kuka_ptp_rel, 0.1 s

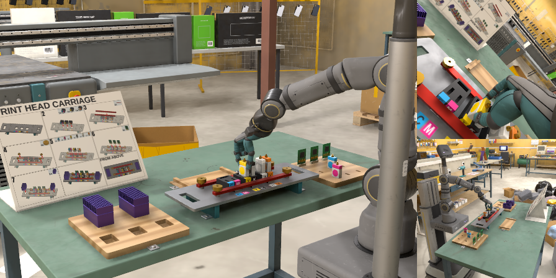R joints -12 -6 12 121 -23 32 39, 440 143 926, 1 1 -100, 100 2 1, 14, tips 12 21 104, 12 57 105, 6 37 52. Torso joints 430. Base. Camera -693 1029 1390, 80 -54 -26, -56 -83 -1

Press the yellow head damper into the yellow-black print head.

PTP_REL {A1 0.08, A2 0.24, A3 0.11, A4 0.36, A5 -0.47, A6 -0.52, A7 0.52}
GRIP(0.1)
SET_thumb({thumb_x 0.0, thumb_y 1.0, thumb_z -1.0})
SET_index({index_x 0.0, index_y -1.1, index_z -1.0})
